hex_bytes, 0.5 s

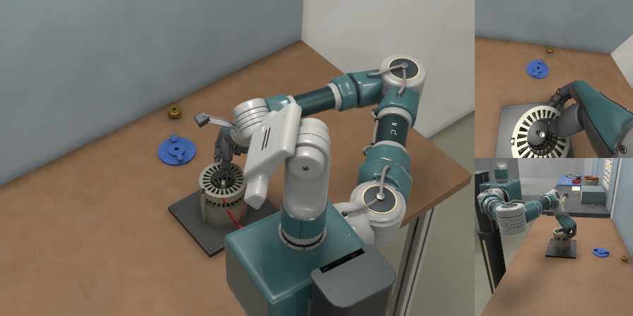R -50 1302 1192, -24 95 -20, -9 19 98, 18, tips 14 29 124, 24 61 125, 5 62 124, -10 43 56, -22 42 51. Base. Camera 1420, -1 73 68, 100 1 0

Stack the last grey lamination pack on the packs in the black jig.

7DF80A86E800800800F88800800800800800800800800800800800800800800800800800800
